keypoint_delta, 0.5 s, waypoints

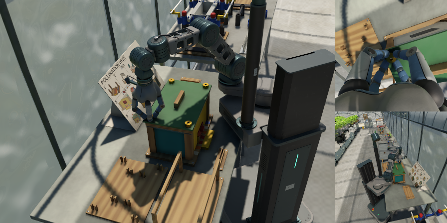R -135 856 1055, 0 100 0, 99 0 12, 21, tips 0 -20 157, 20 0 157, 0 20 158, -20 0 157. Base. Camera 1061, -4 62 78, 100 7 0

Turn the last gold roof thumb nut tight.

R499499500528500526475500473t500513493i483500491m500481489r517500491 B500500500
